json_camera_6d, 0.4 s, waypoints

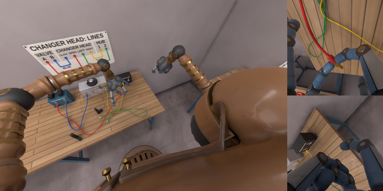R 123 -220 864, -34 19 92, 31 95 -8, 0, tips 0 28 137, 30 0 179, 0 -24 92, -29 0 179. L -185 -11 822, 27 66 70, -86 -17 49, 7, tips 0 12 162, 116 0 177, 0 -15 162, -118 0 177. Base. Camera 808, 0 -58 -81
{"right": {"position": [0.123, -0.220, 0.864], "rotation": [0.890, -0.256, 0.378, 0.307, 0.948, -0.081], "gripper": 0.000, "thumb": [0.000, 0.028, 0.137], "index": [0.030, 0.000, 0.179], "middle": [0.000, -0.024, 0.092], "ring": [-0.029, 0.000, 0.179]}, "left": {"position": [-0.185, -0.011, 0.822], "rotation": [-0.437, 0.734, -0.520, -0.858, -0.167, 0.486], "gripper": 0.007, "thumb": [0.000, 0.012, 0.162], "index": [0.116, 0.000, 0.177], "middle": [0.000, -0.015, 0.162], "ring": [-0.118, 0.000, 0.177]}, "base": [0.000, 0.000, 0.000]}

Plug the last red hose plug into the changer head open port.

{"right": {"position": [0.047, -0.175, 0.838], "rotation": [0.860, -0.166, 0.482, 0.225, 0.972, -0.066], "gripper": 0.000, "thumb": [0.000, 0.035, 0.122], "index": [0.030, 0.000, 0.179], "middle": [0.000, -0.022, 0.103], "ring": [-0.029, 0.000, 0.179]}, "left": {"position": [-0.216, -0.013, 0.821], "rotation": [-0.200, 0.798, -0.569, -0.886, 0.101, 0.453], "gripper": 0.000, "thumb": [0.000, -0.004, 0.149], "index": [0.117, 0.000, 0.177], "middle": [0.000, 0.011, 0.140], "ring": [-0.118, 0.000, 0.177]}, "base": [0.000, 0.000, 0.000]}
